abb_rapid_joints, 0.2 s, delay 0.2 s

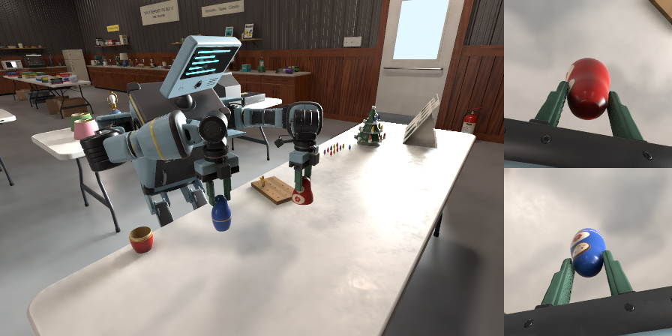R joints 133 20 -84 75 -84 101 -124, 591 -107 209, 0 0 -100, 0 100 0, 38. L joints 129 25 -81 67 -90 102 -119, 634 178 183, 0 0 -100, -30 95 0, 51. Torso joints 302. Base. Camera 1216 -431 598, -75 53 -39, 58 81 -3
T_ROB_R: MoveAbsJ [133.4,20.2,-83.9,75.4,-83.8,101.3,-123.7], vmax, fine, tool0;
T_ROB_R: g_MoveTo 38.1;
T_ROB_L: MoveAbsJ [128.9,24.5,-81.5,67.4,-89.8,101.8,-119.3], vmax, fine, tool0;
T_ROB_L: g_MoveTo 50.7;
Set_torso [302.3];
Set_base [0.0,0.0,0.0];

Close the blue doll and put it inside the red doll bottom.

T_ROB_R: MoveAbsJ [133.5,19.9,-83.9,75.2,-83.8,101.4,-123.6], vmax, fine, tool0;
T_ROB_R: g_MoveTo 28.1;
T_ROB_L: MoveAbsJ [128.8,24.8,-81.4,67.6,-89.8,101.6,-119.4], vmax, fine, tool0;
T_ROB_L: g_MoveTo 40.7;
Set_base [-48.4,-51.7,-9.5];
